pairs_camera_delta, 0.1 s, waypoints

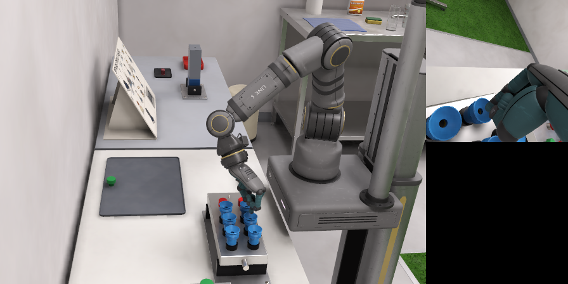R 89 161 1182, -6 89 45, 69 36 -63, 0, tips 17 37 67, 14 41 105, 5 37 63. Base. Camera 812, 5 -89 -45

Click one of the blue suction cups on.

position x=-2 y=+21 z=+11 rotation rx=+0.0 ry=+2.4 rz=+1.3 thumb thumb_x=+0 thumb_y=+0 thumb_z=+0 index index_x=+0 index_y=+0 index_z=+0 middle middle_x=+0 middle_y=+0 middle_z=+0 | base forward=+0 left=+0 turn_left=+0.0
